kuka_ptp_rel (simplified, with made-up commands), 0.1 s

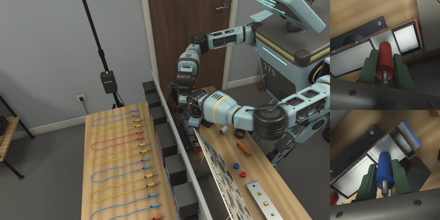R joints 101 25 -90 85 -99 85 88, 535 -113 129, 0 0 -100, -46 -89 0, 24. L joints 106 16 -98 79 87 -80 28, 535 58 129, 0 0 -100, 58 81 0, 24. Torso joints 450. Base. Camera 790 719 937, -12 -73 -68, -96 25 -9

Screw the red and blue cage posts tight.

R: PTP_REL {A1 -0.08, A2 0.03, A3 -0.14, A4 0.15, A5 -0.20, A6 -0.20, A7 12.79}
R: GRIP(19.5)
L: PTP_REL {A1 -0.18, A2 -0.09, A3 0.01, A4 -0.17, A5 -0.03, A6 0.00, A7 -12.47}
L: GRIP(19.6)
